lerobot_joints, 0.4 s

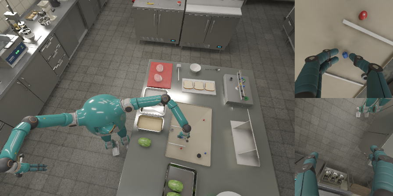R joints -3 147 14 63 -37 106 85, 385 -456 444, 0 0 -100, 0 100 0, 126, tips 0 -75 146, 12 74 147, -12 74 147. L joints 36 100 -46 75 -75 70 -114, 361 659 39, 0 4 -100, -19 -98 -4, 26, tips 0 22 146, 12 -21 146, -12 -21 147. Torso joints 470. Base. Camera 750 228 1540, -52 13 -85, 29 96 -3
{"right_j1.pos": -2.6, "right_j2.pos": 146.8, "right_j3.pos": 13.8, "right_j4.pos": 62.9, "right_j5.pos": -36.5, "right_j6.pos": 105.9, "right_j7.pos": 85.0, "right_grip.pos": 100, "right_thumb_x.pos": 0.0, "right_thumb_y.pos": -74.9, "right_thumb_z.pos": 145.6, "right_index_x.pos": 11.5, "right_index_y.pos": 73.6, "right_index_z.pos": 146.7, "right_middle_x.pos": -11.5, "right_middle_y.pos": 73.6, "right_middle_z.pos": 146.7, "left_j1.pos": 35.9, "left_j2.pos": 100.1, "left_j3.pos": -46.4, "left_j4.pos": 75.0, "left_j5.pos": -75.4, "left_j6.pos": 70.4, "left_j7.pos": -113.7, "left_grip.pos": 20, "left_thumb_x.pos": 0.0, "left_thumb_y.pos": 21.9, "left_thumb_z.pos": 145.6, "left_index_x.pos": 11.5, "left_index_y.pos": -21.3, "left_index_z.pos": 146.2, "left_middle_x.pos": -11.5, "left_middle_y.pos": -20.8, "left_middle_z.pos": 146.7, "t1.pos": 469.8, "forward.pos": 0.0, "left.pos": 0.0, "turn_left.pos": 0.0}

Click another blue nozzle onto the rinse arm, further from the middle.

{"right_j1.pos": -2.6, "right_j2.pos": 146.8, "right_j3.pos": 13.8, "right_j4.pos": 62.9, "right_j5.pos": -36.5, "right_j6.pos": 105.9, "right_j7.pos": 85.0, "right_grip.pos": 100, "right_thumb_x.pos": 0.0, "right_thumb_y.pos": -74.9, "right_thumb_z.pos": 145.6, "right_index_x.pos": 11.5, "right_index_y.pos": 73.6, "right_index_z.pos": 146.7, "right_middle_x.pos": -11.5, "right_middle_y.pos": 73.6, "right_middle_z.pos": 146.7, "left_j1.pos": 35.2, "left_j2.pos": 98.5, "left_j3.pos": -46.9, "left_j4.pos": 74.3, "left_j5.pos": -76.3, "left_j6.pos": 68.8, "left_j7.pos": -113.4, "left_grip.pos": 20, "left_thumb_x.pos": 0.0, "left_thumb_y.pos": 21.8, "left_thumb_z.pos": 145.0, "left_index_x.pos": 11.5, "left_index_y.pos": -21.4, "left_index_z.pos": 146.2, "left_middle_x.pos": -11.5, "left_middle_y.pos": -21.1, "left_middle_z.pos": 146.8, "t1.pos": 469.8, "forward.pos": 0.0, "left.pos": 0.0, "turn_left.pos": 0.0}
